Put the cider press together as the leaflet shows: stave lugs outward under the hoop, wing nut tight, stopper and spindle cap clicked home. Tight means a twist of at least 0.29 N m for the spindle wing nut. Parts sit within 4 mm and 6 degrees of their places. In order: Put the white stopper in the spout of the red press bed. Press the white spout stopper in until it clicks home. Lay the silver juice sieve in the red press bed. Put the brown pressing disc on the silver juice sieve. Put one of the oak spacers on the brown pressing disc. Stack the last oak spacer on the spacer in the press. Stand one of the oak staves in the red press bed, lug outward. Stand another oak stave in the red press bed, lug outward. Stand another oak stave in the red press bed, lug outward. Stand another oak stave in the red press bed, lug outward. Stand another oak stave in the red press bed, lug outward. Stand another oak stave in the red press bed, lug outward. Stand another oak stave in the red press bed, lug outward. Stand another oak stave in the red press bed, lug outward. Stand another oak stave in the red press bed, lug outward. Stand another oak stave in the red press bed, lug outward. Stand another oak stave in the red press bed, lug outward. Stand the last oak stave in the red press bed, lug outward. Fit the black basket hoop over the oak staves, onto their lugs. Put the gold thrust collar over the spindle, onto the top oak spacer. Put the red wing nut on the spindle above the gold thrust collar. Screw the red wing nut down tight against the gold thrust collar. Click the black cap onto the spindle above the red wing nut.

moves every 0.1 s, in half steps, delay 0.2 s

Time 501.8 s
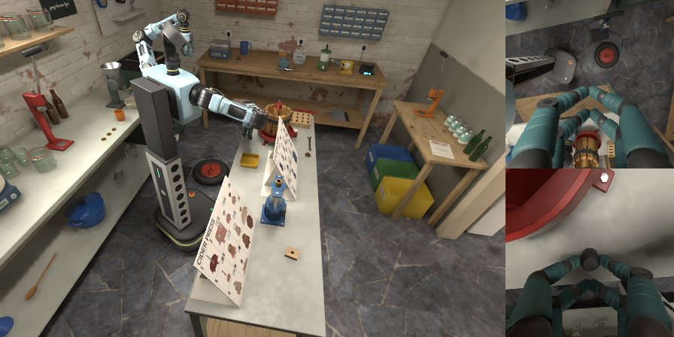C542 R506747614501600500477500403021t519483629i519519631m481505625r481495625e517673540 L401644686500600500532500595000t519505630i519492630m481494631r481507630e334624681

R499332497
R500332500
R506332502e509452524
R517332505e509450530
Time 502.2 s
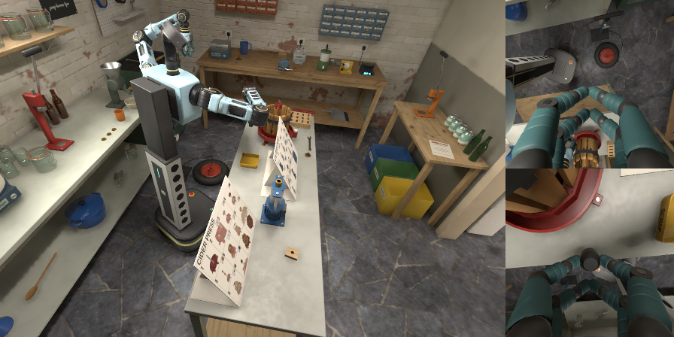C542 R506716614501600501476501403021t519483629i519519631m481505625r481495625e519663538 L401644686500600500532500595000t519505630i519492630m481494631r481507631e334624681

R542344514e510448539
R572362524e505440545 Le504500502
R604398536e502434546
R633434546e499440554
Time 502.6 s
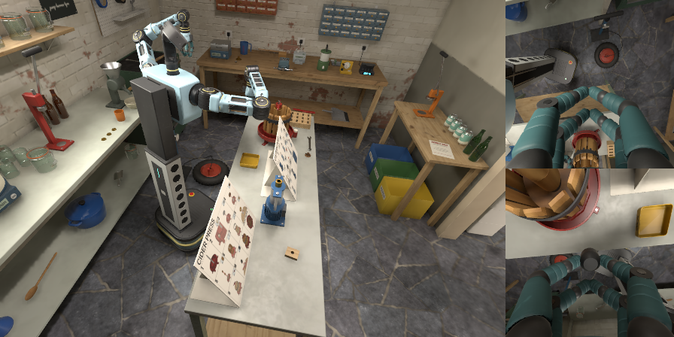C542 R509690615501600501477501403021t519483629i519519631m481505625r481495625e520656542 L401643686500600500532500595000t519505630i519492630m481494631r481507631e334624681

R646470549
R649492548
R627510539 Lr500496498
R589522527
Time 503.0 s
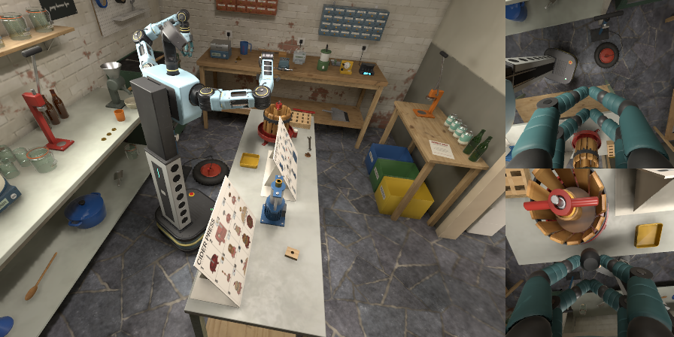C542 R534676624499600500477499403021t519483629i519519631m481505625r481495625e520646555 L401644686500600500532500595000t519505630i519492630m481494631r481507631e334624681

R550522515
R522514505
Rt500529486i500455468m500473480
Li500504498
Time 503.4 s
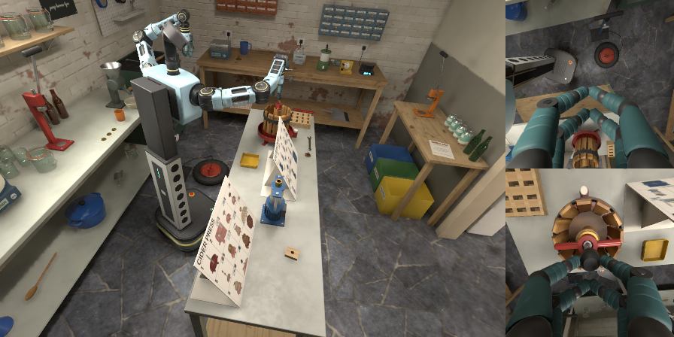C542 R549679629499600499477499403021t519483629i519519631m481505625r481495625e519646561 L402644686500600500532500595000t519505630i519492630m481493631r481507630e334624681

hold
Li500504499
hold
hold
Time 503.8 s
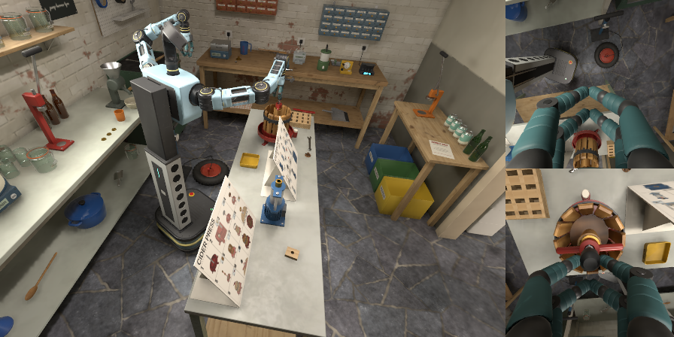C542 R550680629500600500477500403021t519482630i519519631m481505625r481495625e519646562 L401644686500600500532500595000t519505630i519492630m481493631r481507630e334624681

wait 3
R498502499
R496506498497500501500
R496508498496500500500
R496508500494500499500
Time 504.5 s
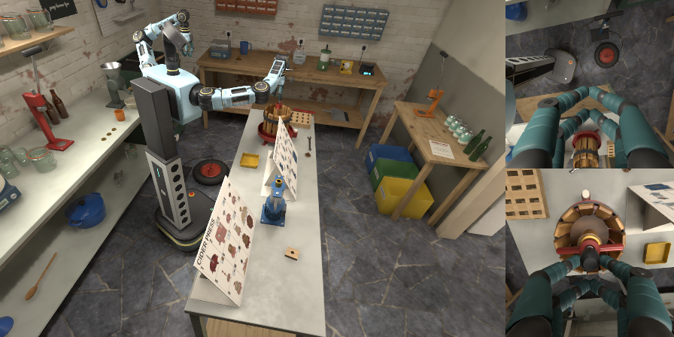C542 R550680629500600500477500403021t519482630i519519631m481505625r481495625e519646562 L401644686500600500532500595000t519505630i519492631m481493631r481507630e334624681

R496510500
R496510498
R499510497
R499510497
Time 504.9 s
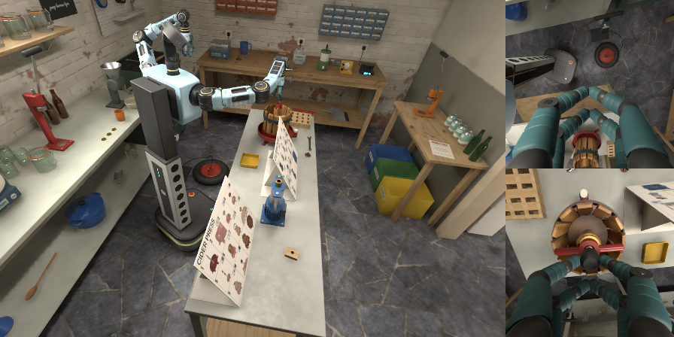C542 R549682629500600497477497403021t519482630i519519631m481505625r481495625e519647563 L401644686500600500532500595000t519505630i519492631m481493631r481507630e334624681

R499512497
R498512499
R498510499
R496510498
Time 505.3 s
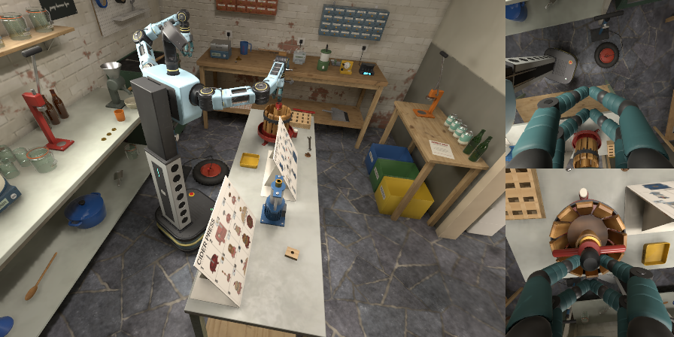C542 R550684629500600497477497403021t519482630i519519631m481505625r481495625e519647563 L401644686500600500532500595000t519505630i519492631m481493631r481507630e334624681

R497510497
R499512497
R499498497
hold
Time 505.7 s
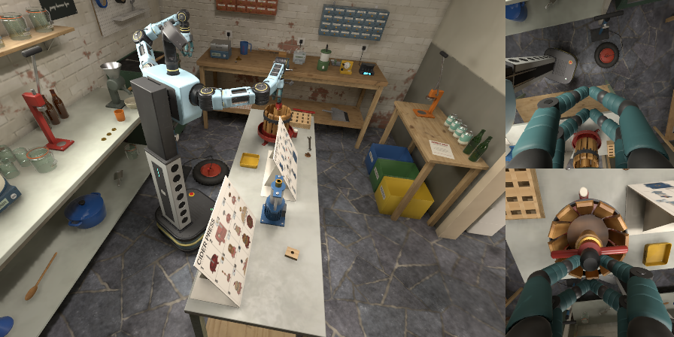C542 R549686629501600497477497403021t519482630i519519631m481505625r481495625e519648562 L401644686500600500532500595000t519505630i519492631m481493631r481507630e334624681

hold
hold
hold
hold
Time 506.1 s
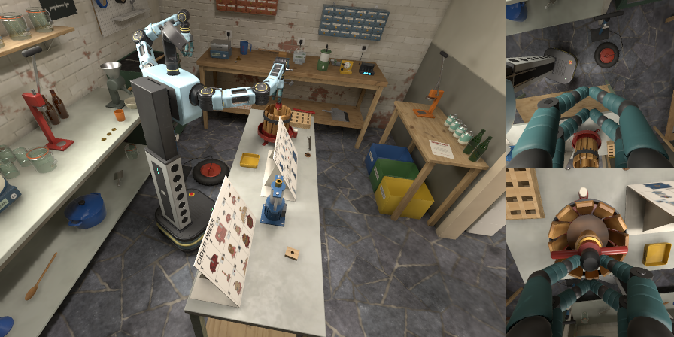C542 R550686629500600497477497403022t519482630i519519631m481505626r481494626e519648562 L401644686500600500532500595000t519505630i519492630m481493631r481507630e334624681

Rt500523490i500463478m500479486r500522486 Li500503498
Rt500508497i500486495m500492496r500508496
Rt500499500i500501500m500501500r500499500
Rt500497500i500503500m500503500r500497500 Lr500497499
Rt500496500i500505500m500504500r500496500
Rt500489500i500509499m500516503r500485503
Rt500490501i500507500m500518504r500483504
Rt500495501m500516504r500484504
